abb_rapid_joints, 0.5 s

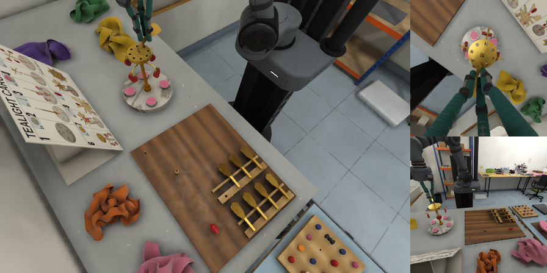R joints -9 59 14 99 -22 79 25, 431 -229 227, 1 0 -100, 99 -12 1, 14. Torso joints 712. Base. Camera 708 310 700, -35 -29 -89, -75 66 8
MoveAbsJ [-8.9,58.7,13.8,98.9,-22.1,79.0,24.5], vmax, fine, tool0;
g_MoveTo 14.2;
Set_torso [712.4];
Set_base [0.0,0.0,0.0];

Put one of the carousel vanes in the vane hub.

MoveAbsJ [-9.8,59.6,14.5,100.6,-21.2,75.8,25.7], vmax, fine, tool0;
g_MoveTo 8.5;
Set_base [0.0,-0.1,0.0];
